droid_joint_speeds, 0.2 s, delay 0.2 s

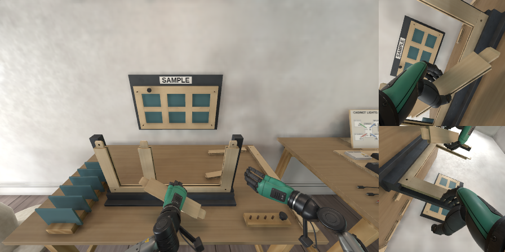R joints -15 26 15 118 81 -39 -126, 490 -290 991, 94 -12 -31, 16 98 8, 67, tips 15 6 124, 21 88 126, 4 87 126, -13 88 122, -28 90 109. L joints 22 31 -61 117 -29 -71 39, 457 62 910, 52 32 -79, -82 44 -36, 46, tips 16 -15 125, 20 -77 125, 4 -76 125, -13 -77 121, -28 -71 109. Torso joints 336. Base. Head 0 24. Camera 112 0 1424, 90 0 -44, 0 -100 0

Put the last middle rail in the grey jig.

[0.00, 0.00, 0.00, 0.01, -0.01, 0.00, 0.01, 0.30, 0.000, 0.000, 0.000, 0.000, 0.000, 0.000, 0.000, 0.000, 0.000, 0.000, 0.000, 0.000, 0.000, 0.000, 0.000, 0.32, -0.02, -0.37, -0.04, -0.55, 0.23, -0.49, 0.67, 0.000, 0.000, 0.000, 0.000, 0.000, 0.000, 0.000, 0.000, 0.000, 0.000, 0.000, 0.000, 0.000, 0.000, 0.000, -0.003, 0.000, 0.000, 0.00, 0.00, 0.00]
